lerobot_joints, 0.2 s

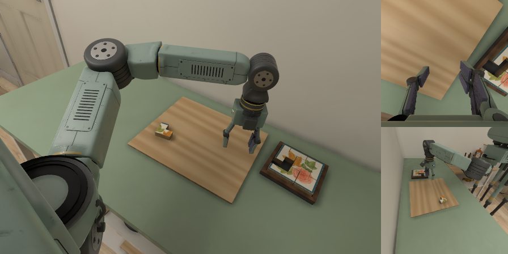R joints -47 107 83 103 72 92 -94, 709 -59 80, 0 -1 -100, 60 -80 1, 68. Torso joints 572. Base. Camera 219 -235 581, 59 44 -68, 66 -75 9
{"j1.pos": -46.8, "j2.pos": 106.6, "j3.pos": 83.2, "j4.pos": 102.8, "j5.pos": 72.3, "j6.pos": 92.4, "j7.pos": -94.1, "grip.pos": 57, "t1.pos": 572.3, "forward.pos": 0.0, "left.pos": 0.0, "turn_left.pos": 0.0}

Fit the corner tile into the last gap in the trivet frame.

{"j1.pos": -52.6, "j2.pos": 104.6, "j3.pos": 81.0, "j4.pos": 105.9, "j5.pos": 73.4, "j6.pos": 94.5, "j7.pos": -74.2, "grip.pos": 57, "t1.pos": 572.3, "forward.pos": 0.0, "left.pos": 0.0, "turn_left.pos": 0.0}
